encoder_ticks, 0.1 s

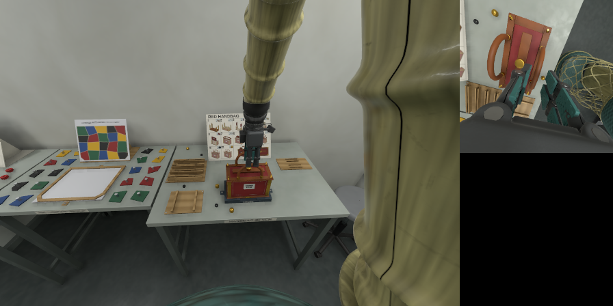R joints 165 -13 -9 125 19 -43 82, 577 -232 258, 1 -2 -100, -98 20 -1, 30. Torso joints 605. Base. Camera 134 -23 649, 78 -21 -59, -26 -97 0
3922,1904,1951,3467,2270,1561,2980,30,605,0,0,2048

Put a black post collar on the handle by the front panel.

3941,1898,1975,3457,2259,1533,2986,30,604,0,0,2048
